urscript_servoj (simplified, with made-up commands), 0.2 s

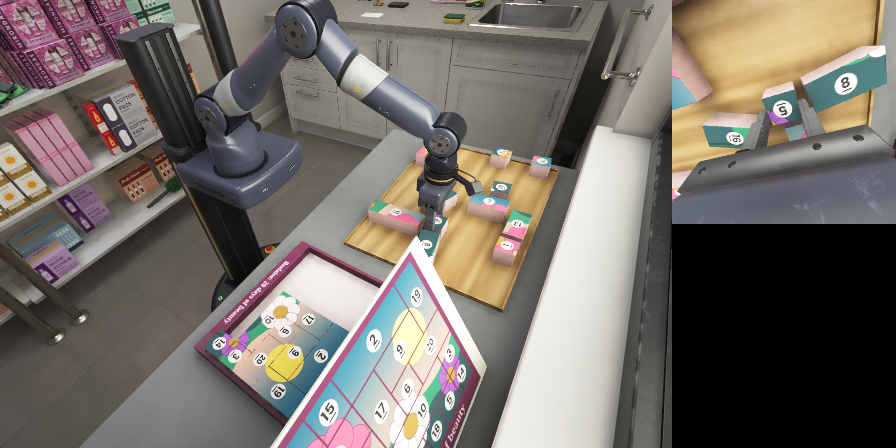R joints -7 60 58 0 62 6, 640 67 52, 0 0 -100, 1 -100 0, 42. Torso joints 556. Base. Camera 843 -542 653, -46 55 -69, 82 56 -10
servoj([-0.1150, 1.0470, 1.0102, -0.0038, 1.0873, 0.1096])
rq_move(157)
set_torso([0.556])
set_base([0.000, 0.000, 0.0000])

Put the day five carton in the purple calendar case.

servoj([-0.1123, 0.9994, 1.0037, -0.0044, 1.1411, 0.1112])
rq_move(180)
set_base([0.000, 0.000, 0.0004])
